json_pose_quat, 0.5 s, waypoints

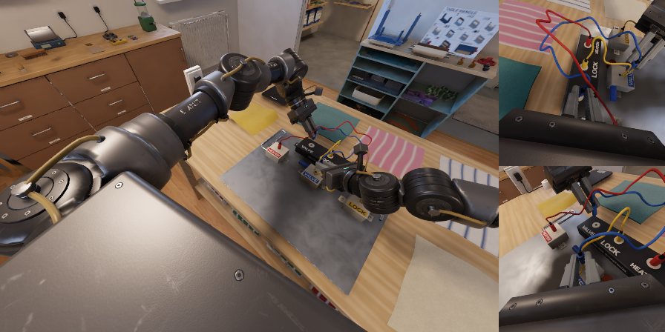R 542 15 95, 56 62 -55, 74 -67 0, 13. L 676 93 98, -16 -71 -69, -98 22 0, 13. Base. Camera 114 39 555, 51 32 -80, 53 -85 0
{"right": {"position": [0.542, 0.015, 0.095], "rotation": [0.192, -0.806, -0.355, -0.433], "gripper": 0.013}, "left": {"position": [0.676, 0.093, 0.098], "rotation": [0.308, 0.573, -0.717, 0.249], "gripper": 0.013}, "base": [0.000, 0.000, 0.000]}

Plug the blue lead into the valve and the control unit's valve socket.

{"right": {"position": [0.542, 0.014, 0.078], "rotation": [0.192, -0.804, -0.357, -0.435], "gripper": 0.000}, "left": {"position": [0.675, 0.091, 0.079], "rotation": [0.330, 0.567, -0.707, 0.262], "gripper": 0.000}}
